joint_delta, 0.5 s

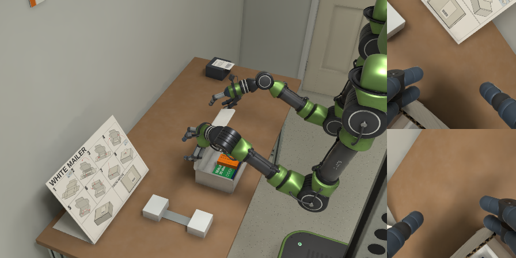R joints -3 3 115 29 -52 125, 640 -160 1000, 62 -3 -78, -58 -69 -44, 62, tips 0 -39 145, 12 38 146, -12 42 147. L joints -1 6 112 35 -54 119, 654 160 1000, 63 -1 -78, 53 -73 44, 62, tips 0 39 146, 12 -38 147, -12 -41 146. Torso joints 646. Base. Camera 175 1236 2063, 30 -71 -63, -92 -39 0

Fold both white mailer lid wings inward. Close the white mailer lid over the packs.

R414448550404533592496t500500500i500501500m500491500 L423437564419533577496t500500500i500500500m500508500 B500500500
